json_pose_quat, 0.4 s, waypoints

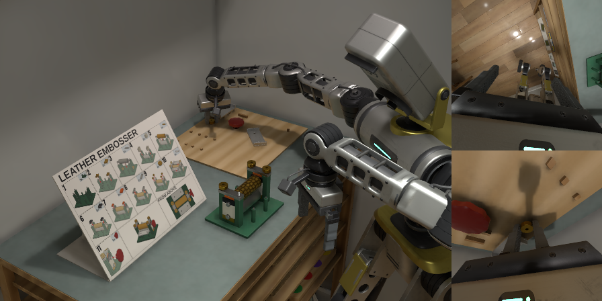R 299 -796 27, 0 -34 -94, 100 -1 0, 25. L 369 165 263, 0 0 -100, 0 -100 0, 110. Base. Camera 862 1045 1045, -27 -81 -51, -95 32 -1
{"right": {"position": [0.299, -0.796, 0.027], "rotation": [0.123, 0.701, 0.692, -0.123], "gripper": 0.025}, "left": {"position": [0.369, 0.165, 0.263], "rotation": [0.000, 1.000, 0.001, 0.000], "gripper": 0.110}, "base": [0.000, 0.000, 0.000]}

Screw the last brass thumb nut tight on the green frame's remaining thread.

{"right": {"position": [0.300, -0.792, 0.039], "rotation": [0.124, 0.698, 0.695, -0.122], "gripper": 0.000}}
